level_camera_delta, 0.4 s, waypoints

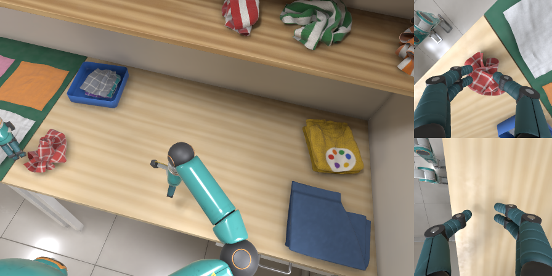R -62 925 396, -13 99 7, 20 -4 98, 40, tips 0 -29 146, 12 28 147, -12 28 147. L -625 932 517, 0 100 0, -55 0 84, 36, tips 0 27 146, 12 -26 147, -12 -26 147. Base. Camera 1842, 5 84 53, 100 -6 0

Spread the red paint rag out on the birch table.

R500500499502500500499t500500500i500500500m500500500 L499524499500500500499t500499500i500501500m500501500 B500500500
